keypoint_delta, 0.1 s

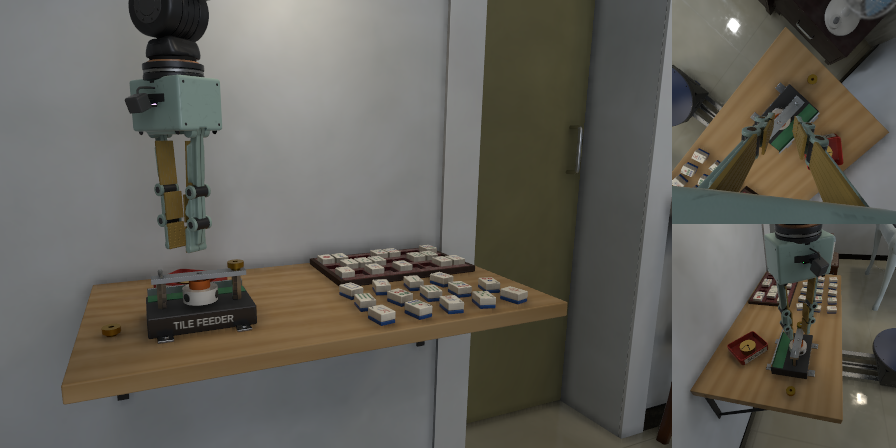R -243 159 774, 1 100 0, -82 1 57, 38. Camera 312, 0 18 98, 100 0 0

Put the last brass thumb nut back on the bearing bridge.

R470501488506500517490500483
